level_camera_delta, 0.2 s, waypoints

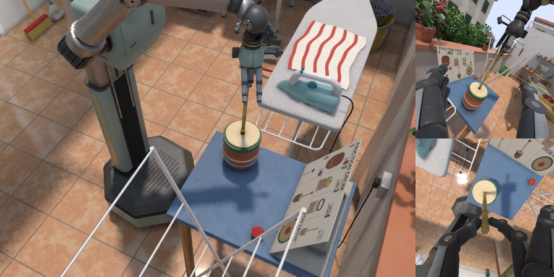R 121 911 948, -2 100 0, 6 0 -100, 9, tips 0 -13 145, 23 99 132, 0 13 147, -23 102 130. L 167 950 1229, 9 7 -99, -92 -39 -11, 126, tips 0 76 145, 23 -74 147, 0 -74 147, -23 -74 147. Base. Camera 1364, -1 79 61, 100 1 0

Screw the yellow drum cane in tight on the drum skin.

R500503500500535500491t500521489i500491507m500469482r500491508 L500500500 B499500500
